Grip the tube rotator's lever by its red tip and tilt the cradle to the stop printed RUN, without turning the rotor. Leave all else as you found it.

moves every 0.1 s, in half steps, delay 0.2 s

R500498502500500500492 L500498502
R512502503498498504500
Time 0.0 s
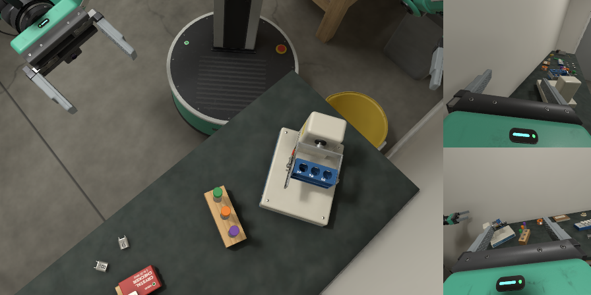C573 R459615310572507431430507428110e396688394 L609632314468507405406511532110e647694427

R530508504495498512478
R552514504494496522500
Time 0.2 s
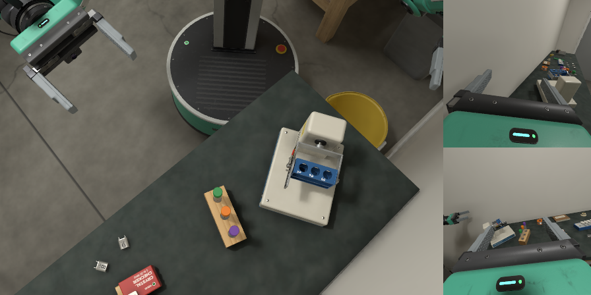C573 R459615310572508431431506428102e396688394 L609632314468507405406511532110e647694427

R572520506492494529484
R586524507489494531500
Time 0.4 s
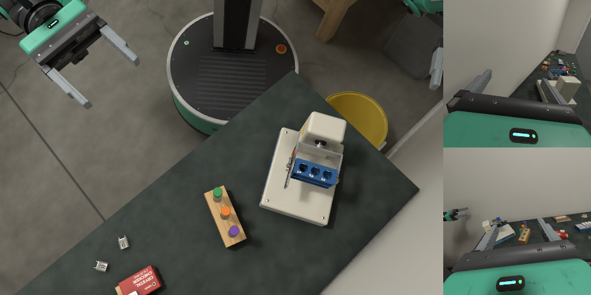C573 R463616310572510432431501428086e396687393 L609632314468507405406511532110e647694427

R590526505489494533484
R590528503491494533500e532482446
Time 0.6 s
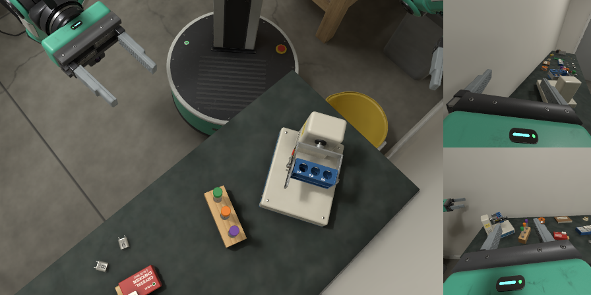C573 R472619310572517433433490426070e396685389 L609632314468507405406511532110e647694427

R594530504491494533483e541484443
R592530501489492533500e545482443
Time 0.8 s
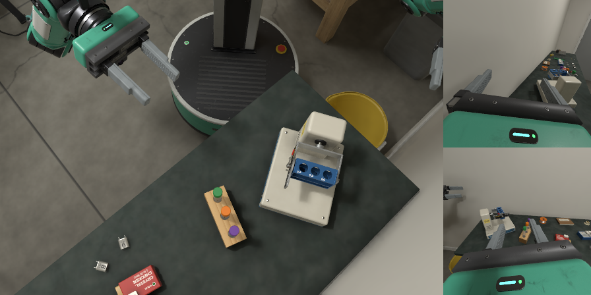C573 R482622310571523434437479425054e398683384 L609632314468507405406511532110e647694427

R595532498489492533483
R591534495491494531500
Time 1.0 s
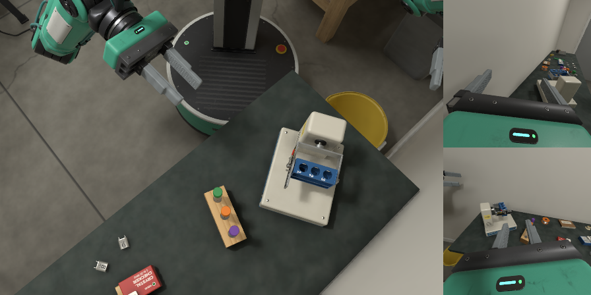C573 R492625310569530434442469425037e403681378 L609632314468507405406511532110e647694427

R587534493491494531493
R581534487489494533500
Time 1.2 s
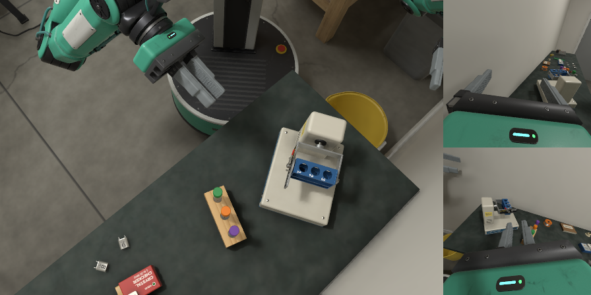C573 R503629309567536435449459424020e408679372 L609632314468507405406511532110e647694427

R578536482489492533500
R566534479492494529500
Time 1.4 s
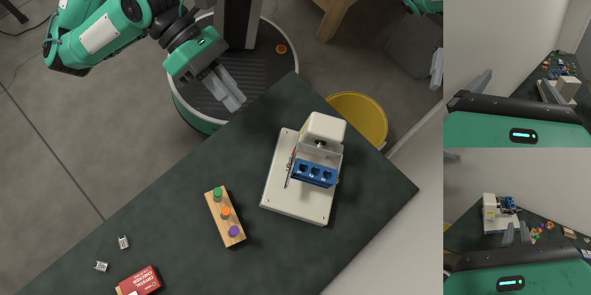C573 R512633308564542435456451425013e414677366 L609632314468507405406511532110e647694427

R550530478492494525500
R532524480494496522500
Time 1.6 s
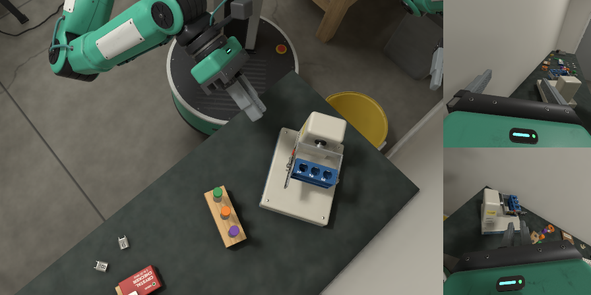C573 R519636306561546435463444426013e420674360 L609632314468507405406511532110e647694427

R517516485497498514500
R509508491497498508500
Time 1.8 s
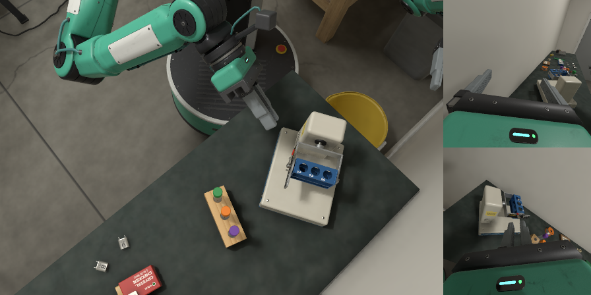C573 R526641303557551435472438427013e424671357 L610632314468507405406511532110e647694427

R504502496498498504500
R500500500
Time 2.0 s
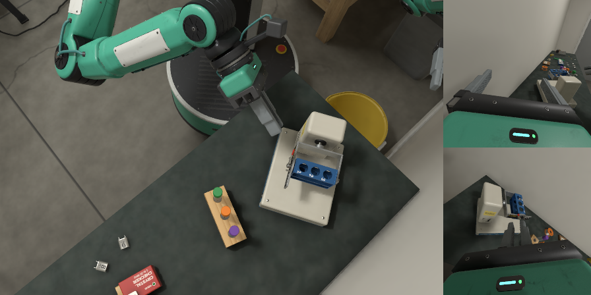C573 R528642301555553435475436427013e426669355 L609632314468507405406511532110e647694427

hold
hold
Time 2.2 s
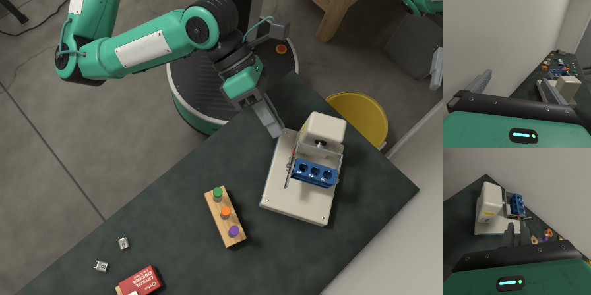C573 R528642301554553435476435428013e426669355 L609632314468507405406511532110e647694427

R498498502
hold
hold
R498496504
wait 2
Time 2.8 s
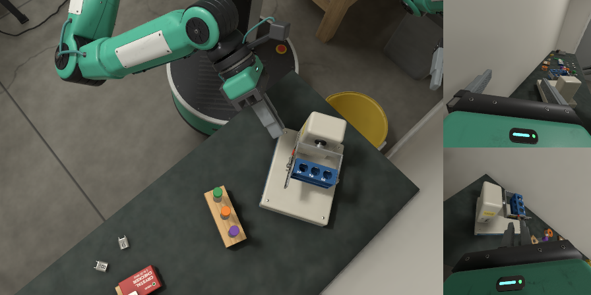C573 R528643301554553435476435428013e426669355 L609632314468507405406511532110e647694427

R498500500
R505506490
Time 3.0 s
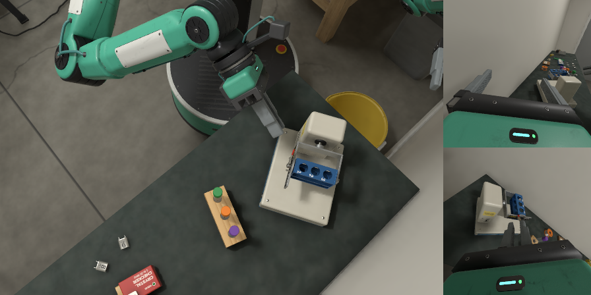C573 R528642301554553435476435428013e426669355 L609632314468507405406511532110e647694427

R512512479
R516516473498502502500
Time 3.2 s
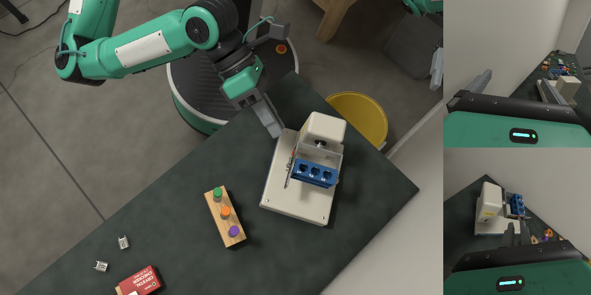C573 R528643300554553435476435428013e426669355 L609632314468507405406511532110e647694427

R514516475
R514514479500500500500
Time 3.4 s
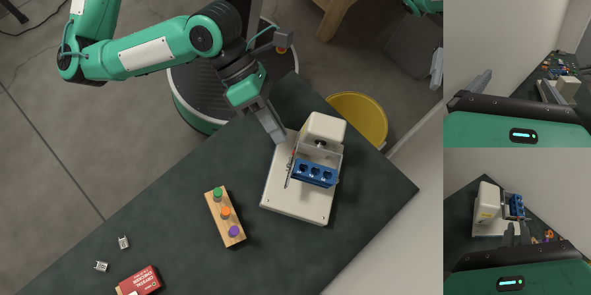C573 R530644297554553435476435428013e427669354 L609632314468507405406511532110e647694427

R511512485
R507506491
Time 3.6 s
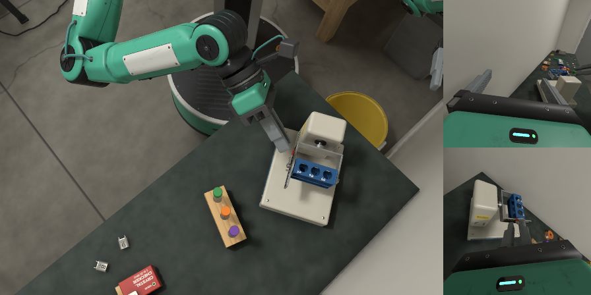C573 R532646294553553434476435428013e429669354 L610632314468507405406511532110e647694427

R504502496
hold
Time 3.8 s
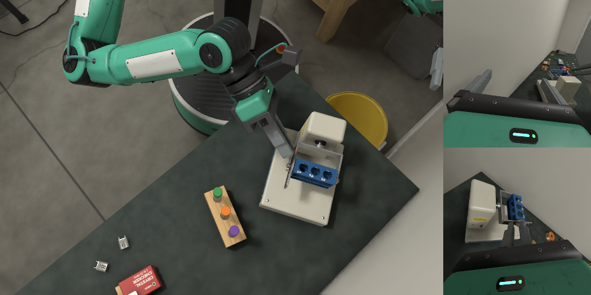C573 R533648293554553434476435428013e430670354 L609632314468507405406511532110e647694427

hold
hold
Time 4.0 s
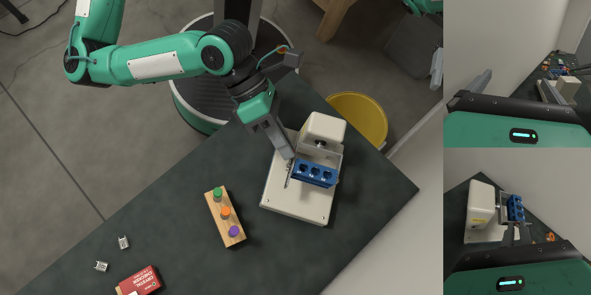C573 R534648292553553434476435428013e431670354 L609632314468507405406511532110e647694427

R498498502500500500487
hold
hold
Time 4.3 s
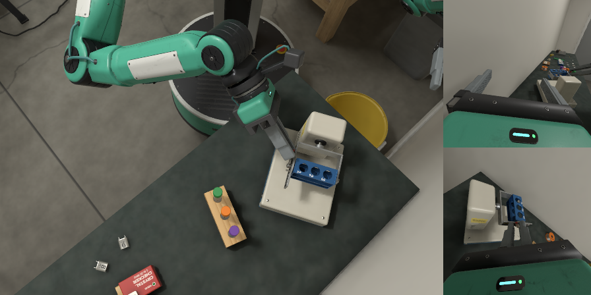C573 R534648292554553434476435428013e431670354 L609632314468507405406511532110e647694427

hold
R498498502502500498500
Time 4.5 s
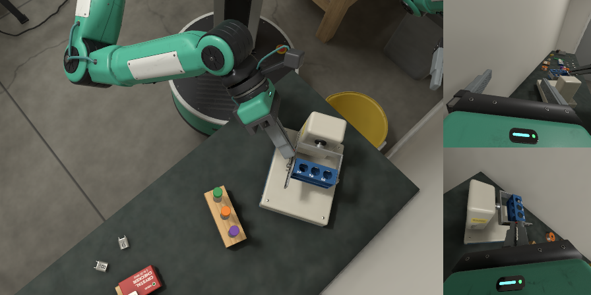C573 R534648292554553435476435428005e431670354 L609632314468507405406511532110e647694427

R498496500510500495500
R496494498521500492500
R496494498529500490500e517496491
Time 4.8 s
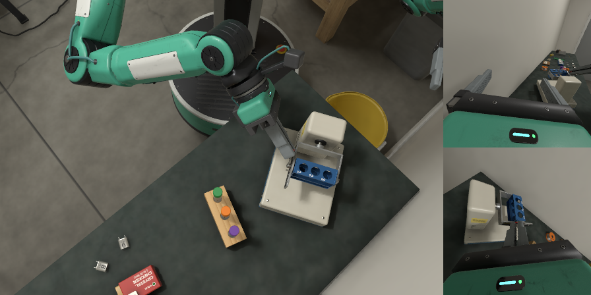C573 R534648292554554435476436427005e431670354 L609632314468507405406511532110e647694427

R496494496531500488500
R496494496533500489500
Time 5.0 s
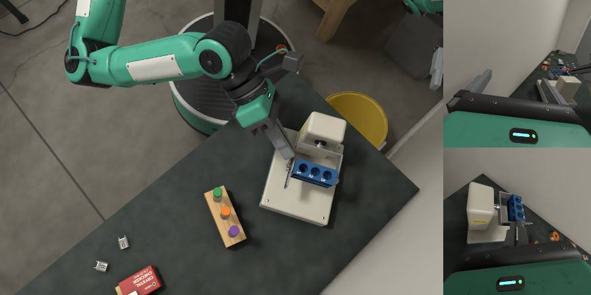C573 R533648292555557439474443422005e432669353 L609632314468507405406511532110e647694427

R496494496533500491500
R496494494533502491500
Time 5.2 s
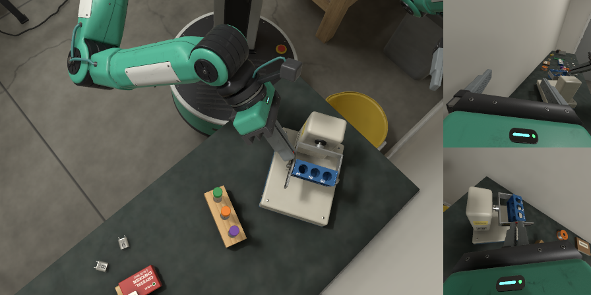C573 R533648291558562447472454416005e433669352 L609632314468508405406511532110e647694427

R495494494531502488500
R495494494531502488500
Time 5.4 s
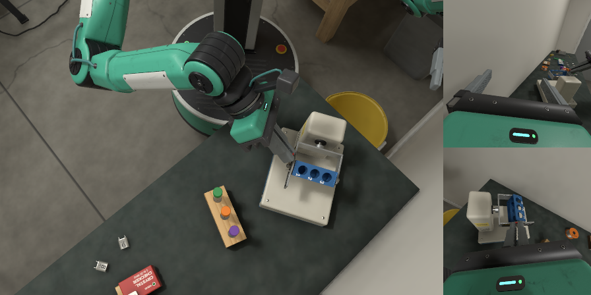C573 R533647291561566456471467410005e435667351 L609632314468507405406511532110e647694427

R495494494531502488500
R495496494531502488500
